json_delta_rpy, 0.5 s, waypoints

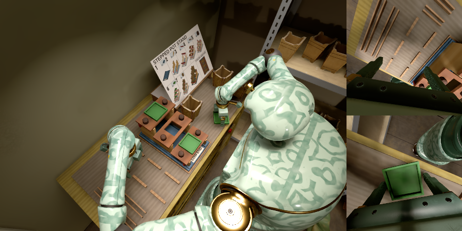R 319 -275 834, -10 -7 -99, -57 82 0, 98. L 466 261 1004, 0 0 -100, 34 -94 0, 110. Base. Camera 148 371 1739, 37 -44 -82, -79 -61 -3

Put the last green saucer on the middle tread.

{"right": {"position": {"x": 0.2, "y": -0.3, "z": 0.4}, "rotation": {"roll": 0.1, "pitch": -0.1, "yaw": -0.4}, "grip": 0.68}, "left": {"position": {"x": 0.0, "y": -0.1, "z": 0.0}}, "base": {"forward": -0.1, "left": -0.1, "turn_left": 0.0}}
